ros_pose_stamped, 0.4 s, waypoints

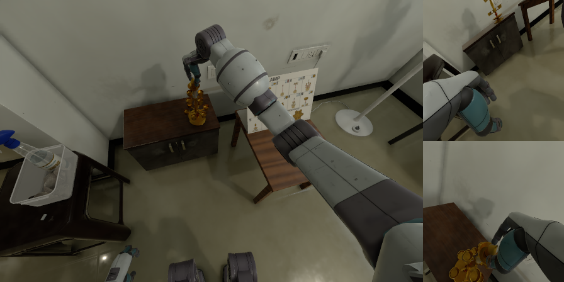R 918 -2 707, 1 0 -100, 88 47 1, 16, tips 21 33 153, 24 85 155, 9 56 87. L 200 339 336, -1 0 -100, -100 0 1, 45, tips 21 -25 153, 30 -91 154, 6 -91 154. Base. Head -7 58. Camera 246 -8 1214, 52 -6 -85, -12 -99 0
right_pose: {position: {x: 0.9182, y: -0.0024, z: 0.7067}, orientation: {x: 0.513, y: 0.858, z: 0.003, w: 0.005}}
right_gripper: {position: 0.0164}
right_thumb: {thumb_x: 0.0213, thumb_y: 0.0333, thumb_z: 0.1531}
right_index: {index_x: 0.0240, index_y: 0.0846, index_z: 0.1549}
right_middle: {middle_x: 0.0087, middle_y: 0.0557, middle_z: 0.0871}
left_pose: {position: {x: 0.2003, y: 0.3393, z: 0.3362}, orientation: {x: 0.707, y: -0.707, z: -0.003, w: 0.003}}
left_gripper: {position: 0.0455}
left_thumb: {thumb_x: 0.0213, thumb_y: -0.0250, thumb_z: 0.1527}
left_index: {index_x: 0.0298, index_y: -0.0907, index_z: 0.1545}
left_middle: {middle_x: 0.0058, middle_y: -0.0912, middle_z: 0.1542}
base: {forward: 0.0000, left: 0.0000, turn_left: 0.000}
head: {pan: -0.122, tilt: 1.014}

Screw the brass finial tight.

right_pose: {position: {x: 0.9183, y: -0.0024, z: 0.7067}, orientation: {x: 0.513, y: 0.858, z: 0.003, w: 0.005}}
right_gripper: {position: 0.0011}
right_thumb: {thumb_x: 0.0035, thumb_y: 0.0448, thumb_z: 0.1531}
right_index: {index_x: 0.0422, index_y: 0.0738, index_z: 0.1543}
right_middle: {middle_x: 0.0087, middle_y: 0.0557, middle_z: 0.0868}
left_gripper: {position: 0.0456}
left_thumb: {thumb_x: 0.0214, thumb_y: -0.0248, thumb_z: 0.1528}
base: {forward: 0.0001, left: 0.0000, turn_left: 0.000}
head: {pan: -0.119, tilt: 1.014}
